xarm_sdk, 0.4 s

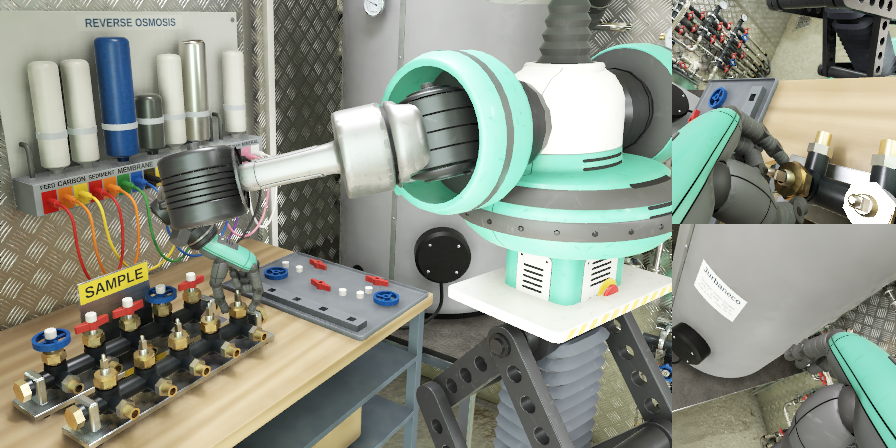R 265 -355 486, -1 0 -100, 88 -48 -1, 96, tips 15 -12 123, 21 106 124, 4 106 125, -13 107 122, -28 104 102. L 434 289 85, 0 0 -100, 46 89 0, 19, tips 15 -23 124, 15 -71 125, 6 -43 74, -10 -40 66, -22 -39 60. Base. Camera -505 753 597, 77 -56 -32, -58 -81 1
right.set_servo_cartesian([264.7, -355.0, 485.8, -179.3, 0.1, 61.5])
right.set_gripper_position(850)
right.move_thumb(15.0, -12.0, 123.1)
right.move_index(21.1, 105.7, 124.2)
right.move_middle(4.0, 106.3, 125.3)
right.move_ring(-12.5, 106.7, 121.6)
right.move_little(-28.2, 104.4, 102.2)
left.set_servo_cartesian([433.9, 288.8, 84.7, -179.9, 0.0, 152.4])
left.set_gripper_position(169)
left.move_thumb(14.8, -23.2, 124.4)
left.move_index(14.9, -71.1, 124.9)
left.move_middle(6.3, -43.4, 73.9)
left.move_ring(-9.8, -40.3, 66.1)
left.move_little(-21.5, -39.1, 59.8)
base.move(0.0, 0.0, 0.0)

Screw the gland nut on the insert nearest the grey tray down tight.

right.set_servo_cartesian([264.4, -355.1, 485.9, -179.3, 0.1, 61.5])
left.set_servo_cartesian([433.8, 288.6, 83.0, -179.9, 0.0, 152.4])
left.set_gripper_position(98)
left.move_thumb(15.3, -29.7, 122.9)
left.move_index(16.0, -58.5, 123.6)
left.move_middle(6.3, -43.7, 73.4)
left.move_ring(-9.9, -40.0, 65.8)
left.move_little(-20.9, -38.9, 59.2)
